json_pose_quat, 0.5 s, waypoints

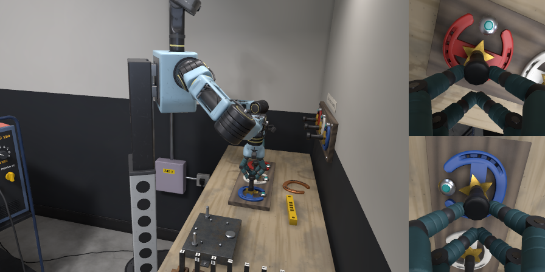R 320 -240 99, 0 1 -100, -91 40 0, 21, tips 18 -19 129, 19 18 130, -19 5 131, -19 -4 130. L 443 5 99, 0 0 -100, -17 -98 -1, 21, tips 18 18 129, 19 -19 130, -19 -5 130, -19 4 130. Base. Camera -154 -1258 609, 24 92 -30, 97 -25 3
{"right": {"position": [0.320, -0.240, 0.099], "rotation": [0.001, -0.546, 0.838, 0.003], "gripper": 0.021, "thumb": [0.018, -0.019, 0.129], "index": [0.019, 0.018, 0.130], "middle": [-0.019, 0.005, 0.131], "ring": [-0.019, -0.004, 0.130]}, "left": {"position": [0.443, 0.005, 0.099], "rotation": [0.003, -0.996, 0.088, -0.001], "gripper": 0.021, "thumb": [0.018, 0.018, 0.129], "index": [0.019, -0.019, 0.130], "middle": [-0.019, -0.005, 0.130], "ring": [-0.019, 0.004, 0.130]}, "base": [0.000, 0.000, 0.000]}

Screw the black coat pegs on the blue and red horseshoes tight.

{"right": {"position": [0.330, -0.261, 0.099], "rotation": [0.001, 0.069, 0.998, 0.002], "gripper": 0.006, "thumb": [0.019, 0.020, 0.101], "index": [0.019, -0.034, 0.079], "middle": [-0.019, -0.043, 0.070], "ring": [-0.019, 0.043, 0.070]}, "left": {"position": [0.460, 0.021, 0.099], "rotation": [0.002, -0.742, 0.670, 0.001], "gripper": 0.006, "thumb": [0.018, -0.021, 0.102], "index": [0.019, 0.033, 0.078], "middle": [-0.019, 0.042, 0.071], "ring": [-0.019, -0.043, 0.070]}}
